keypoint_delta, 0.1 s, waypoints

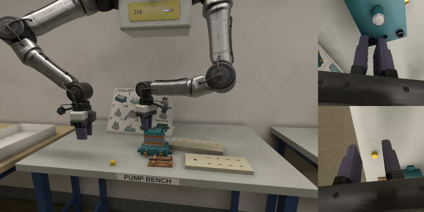R -304 250 641, 0 100 0, 4 0 100, 34. L -62 254 765, 0 100 0, -62 0 -78, 12. Base. Camera 1240, 0 21 98, 100 1 0

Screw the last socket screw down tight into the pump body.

R501499501499501499501501499 L507500494506500512494500490 B500500500
